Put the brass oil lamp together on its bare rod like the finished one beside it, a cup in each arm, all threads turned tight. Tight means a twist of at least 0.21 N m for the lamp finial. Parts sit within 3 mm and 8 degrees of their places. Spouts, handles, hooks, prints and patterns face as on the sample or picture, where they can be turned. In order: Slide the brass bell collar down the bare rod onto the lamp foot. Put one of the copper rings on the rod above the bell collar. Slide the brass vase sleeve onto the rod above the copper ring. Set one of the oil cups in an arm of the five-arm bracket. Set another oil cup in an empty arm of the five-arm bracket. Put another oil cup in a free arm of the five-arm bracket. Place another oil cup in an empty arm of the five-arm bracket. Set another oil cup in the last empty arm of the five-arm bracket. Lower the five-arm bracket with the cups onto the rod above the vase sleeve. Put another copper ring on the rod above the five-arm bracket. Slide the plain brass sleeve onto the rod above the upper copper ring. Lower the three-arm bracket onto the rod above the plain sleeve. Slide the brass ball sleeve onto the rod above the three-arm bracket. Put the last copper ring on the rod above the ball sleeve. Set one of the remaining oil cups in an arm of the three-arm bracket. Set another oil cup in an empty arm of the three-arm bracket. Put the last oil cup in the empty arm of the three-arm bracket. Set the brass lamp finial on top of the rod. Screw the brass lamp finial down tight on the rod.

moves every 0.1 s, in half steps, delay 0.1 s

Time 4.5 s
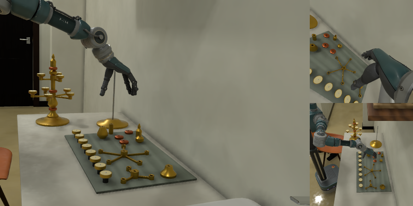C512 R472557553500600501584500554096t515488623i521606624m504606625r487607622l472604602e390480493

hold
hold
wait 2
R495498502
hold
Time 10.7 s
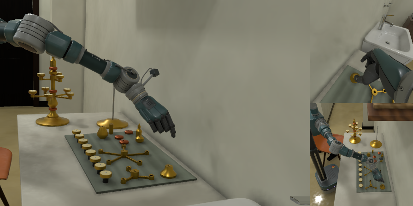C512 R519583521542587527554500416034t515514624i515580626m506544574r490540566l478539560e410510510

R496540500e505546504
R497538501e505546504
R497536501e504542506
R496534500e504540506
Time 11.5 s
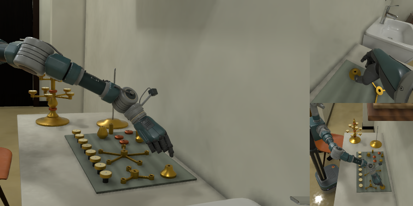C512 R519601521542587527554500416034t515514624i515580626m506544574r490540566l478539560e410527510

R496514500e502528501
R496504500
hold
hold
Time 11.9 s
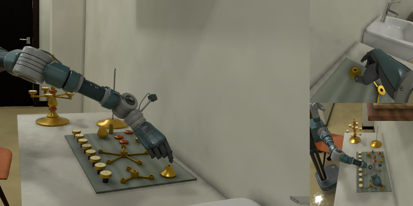C512 R519603521542587527554500416034t515514624i515580626m506544574r490540566l478539560e410531509

hold
R503508503t500503500i500497500
R508520508501502498500t500506500i500495500
R513534510i500495500
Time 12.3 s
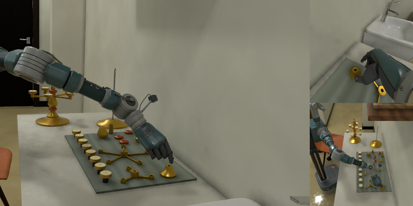C512 R520606522542587527554500416030t515516624i515578626m506544574r490540566l478539560e411532511

R514540508t500504500i500494500
R510536508t500504500i500494500
R504526506i500494500
R497512501t500504500i500494500
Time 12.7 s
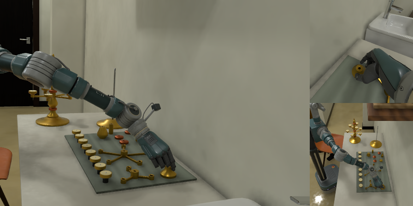C512 R523614523542587527554500416021t515521624i515571626m506544574r490540566l478539560e415535517

R496502500t500504500i500494500
Rt500504500i500494500
Rt500504500
Rt500501500i500497499
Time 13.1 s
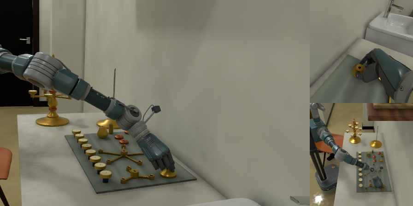C512 R523614523543586527554500416016t515525625i515566626m506544574r490540566l478539560e415536517

Rt500508498i501490497m500500499r500500499l501500499
Rt502516495i503482494m500500497r500500497l501500497
Rt502522493i504478492
Rm500500497r500500497l501500497
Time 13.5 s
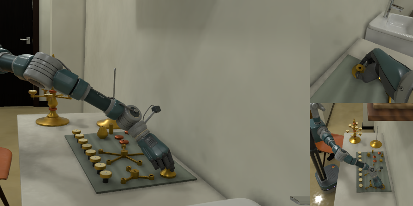C512 R523614523543587527554500416013t515526624i516564625m506544572r490540564l479539557e415536517

Rm500500497r500500497l501500497
Rm500500497
Rm500500497r500500497l500500498
Rm500500497r500500497l500500498
R496496498
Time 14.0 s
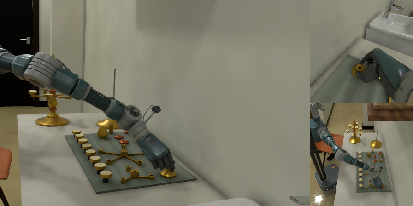C512 R523614523542587527554500416013t515526624i516564625m506544568r490540560l479539554e415536517

Rm500500497r500501498l500501498
hold
hold
R494482500t503521494m500501498r500501499l500501499
R492466503
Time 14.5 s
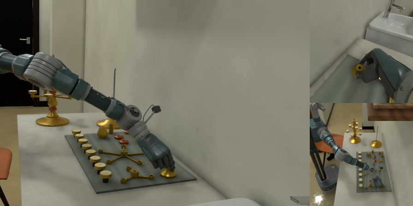C512 R523614523542587527554500416013t515526624i516564625m506544564r490541558l479540552e415535516

R487444516
R478430536r499501499l500501499
R466426555500496500500
R459430572502492501500
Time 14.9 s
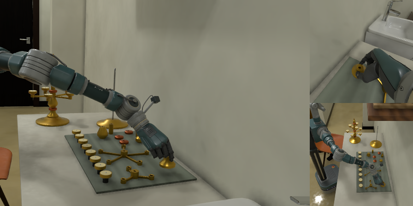C512 R520602528542587527554500416014t515526624i516564625m506545563r490542556l478541551e410531510

R455436581502488501500
R454444585500486500500
R453448587500486500500
R454450589500488500500
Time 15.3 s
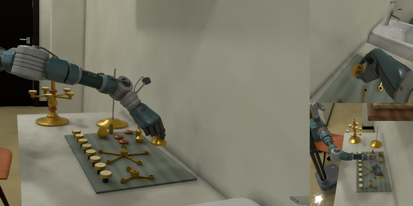C512 R511589546540587530561500421014t515526624i516564625m506545563r490542556l478542551e408529507

R453454591500488500500
R453456591503486499500
R451456590503486499500
R451456590500486500500
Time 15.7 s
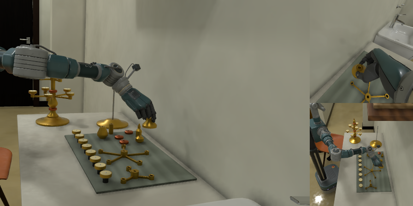C512 R503581564537586534567500426014t515526624i516564625m506545563r490542556l478542551e408529508

R451456592500486500500
R451458590500486500500
R451458590500486500500
R453458591502486501500
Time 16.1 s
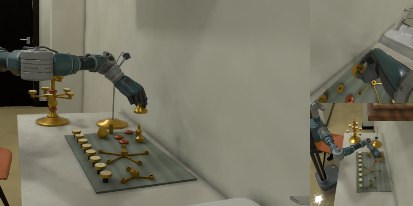C512 R491571586533587538575500434014t515526624i516564625m506545563r490542556l478542551e414531515

R452458593502488501500t504521494r500501500
R451458592500488500500
R451458590500486500500
R451458590500486500500
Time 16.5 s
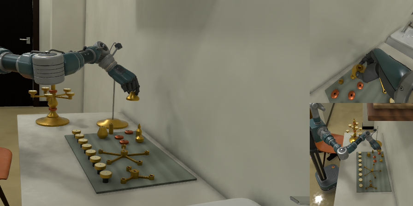C512 R481562607529587541581500442014t516526624i516564625m506545563r490543556l478542551e420535526

R451458590500486500500
R453458591500486500500e526504574
R451458590500486500500e522494572
R451456590503488499500e518492577
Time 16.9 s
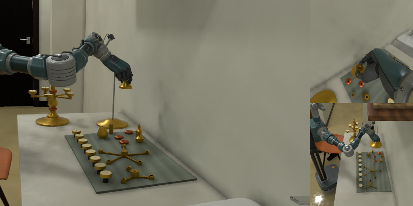C512 R472554627525587543587500451014t516526624i516564625m506545563r490543556l478542551e426536542

R451456590503488499500
R451458590500488500500
R451458590500488500500
R450456589500492500500
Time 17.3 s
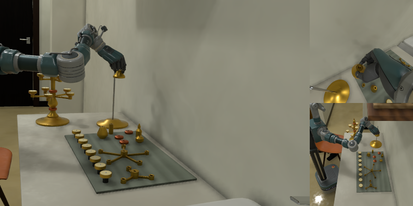C512 R462545647521587546591500459014t516526624i516564625m506545563r490543556l478542551e428534561

R453458582500496500500
R457462573
R469472554
R478482532e492486534
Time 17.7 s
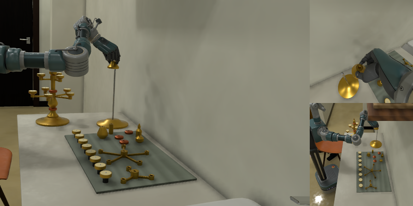C512 R453537665519587546592500461014t516526624i516564625m506545563r490543556l478542551e426530579

R488490512
R495494502
hold
hold
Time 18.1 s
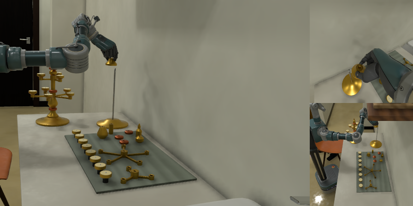C512 R451535668519587546592500461014t516526624i516564625m506545563r490543556l478542551e426529581

R500500511
R505504524
R512510540
R514512545
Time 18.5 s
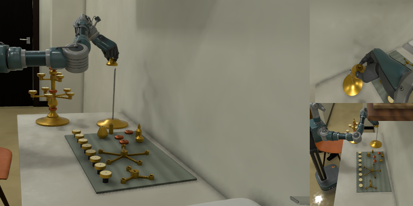C512 R452536672519587546592500461014t516526624i516564625m506545563r490543556l478542551e425529585

R511516537
R504516521
R501514507
R497512501
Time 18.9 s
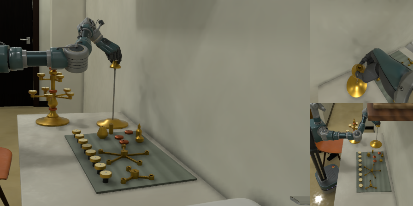C512 R455540679519587546592500461014t516526624i516564625m506545563r490543556l478542551e424530589

hold
hold
R496498498
hold
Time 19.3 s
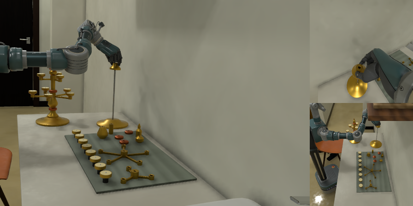C512 R455542679519587546592500461014t516526624i516564625m506545563r490543556l478542551e424531589

R496500498t501521494i503478492
R498510499
R498526499
R498548499
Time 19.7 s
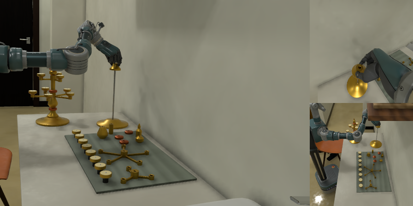C512 R455544679519587546592500461014t515526624i516564625m506545563r490543556l478542551e424533589

R498566499
R498580499
R497588501
R497590501
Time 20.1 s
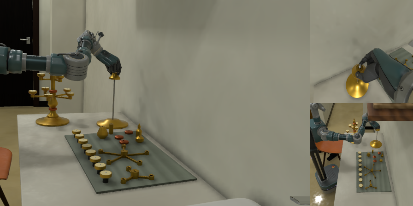C512 R455559679519587546592500461014t515526624i516564625m506545563r490543556l478542551e425542586

R497590501
R497592501
R500592500
R500592500
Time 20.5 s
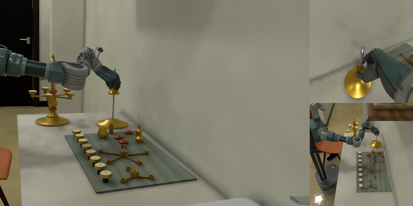C512 R455579679519587546592500461014t514526624i517564625m506545563r490543556l478542551e424551584

R497588501
R497586501
R497582501
R497566501
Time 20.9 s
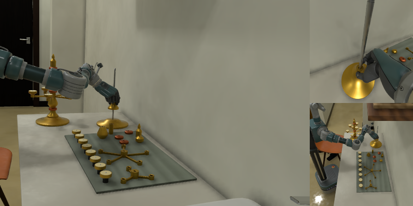C512 R455599679519587546592500461014t514526624i516563625m506545563r490543556l478542551e421560583

R499548502
R498530499
R498516499
R498508499
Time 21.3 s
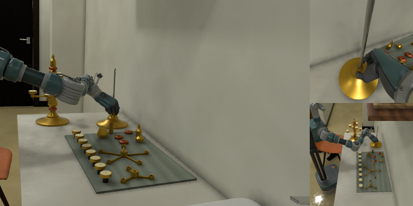C512 R455608679519586546592500461014t514526624i517563625m506545563r490543556l478542551e420563583

R497502501
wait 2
Rt501511498i501489497
R497500501t500501500i500499500
Rt500499500i500501500
R497496501t500499500i500501500
R498484499t500498500i500502500
